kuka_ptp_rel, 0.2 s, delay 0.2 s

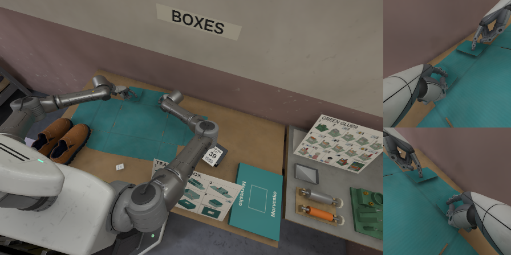R joints 62 34 -84 77 67 -37 41, 707 -60 30, -25 16 -96, 88 45 -15, 0, tips 27 85 102, 32 119 131, 5 43 71, -11 41 64. L joints 45 44 -61 86 58 -48 36, 688 189 31, -22 -19 -96, -94 32 15, 0, tips 27 -84 103, 32 -119 131, 6 -43 69, -11 -41 64. Torso joints 787. Base. Camera 86 -316 1062, 46 3 -89, 23 -97 9

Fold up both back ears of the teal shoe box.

R: PTP_REL {A1 1.89, A2 3.56, A3 0.00, A4 4.99, A5 0.30, A6 -1.43, A7 2.00}
R: SET_index({index_x -0.5, index_y -0.9, index_z 0.0})
L: PTP_REL {A1 0.67, A2 3.13, A3 1.22, A4 4.41, A5 1.04, A6 -2.29, A7 1.22}
SET_torso({t1 1.0})
